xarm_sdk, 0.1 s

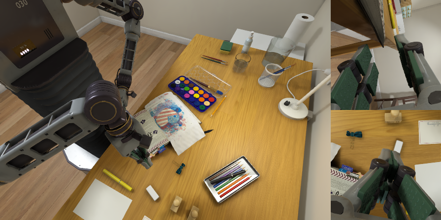R 653 -142 202, 33 -8 -94, -33 -94 -3, 0. L 364 6 10, 46 -88 -12, 8 -9 99, 37. Camera 806 -238 690, -31 48 -82, 87 49 -5
right.set_servo_cartesian([652.8, -142.2, 201.9, -178.2, -19.9, -19.8])
right.set_gripper_position(0)
left.set_servo_cartesian([363.7, 5.9, 10.1, 96.8, 1.7, 27.7])
left.set_gripper_position(278)

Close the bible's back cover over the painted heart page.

right.set_servo_cartesian([653.0, -142.4, 201.7, -178.2, -19.9, -19.8])
left.set_servo_cartesian([370.6, -7.1, 10.1, 96.8, 1.8, 27.8])
left.set_gripper_position(248)
